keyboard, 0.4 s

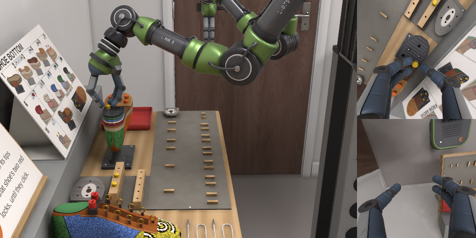R 109 467 1799, 0 100 0, -2 0 -100, 65, tips 0 -41 145, 12 41 147, -12 40 147. L -214 510 1254, -2 100 -1, -87 -3 -50, 15, tips 0 16 146, 12 -16 147, -12 -15 147. Base. Camera 710, -1 41 91, 100 1 0

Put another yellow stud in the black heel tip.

L> d14 r17 s57 i1 e2 l1
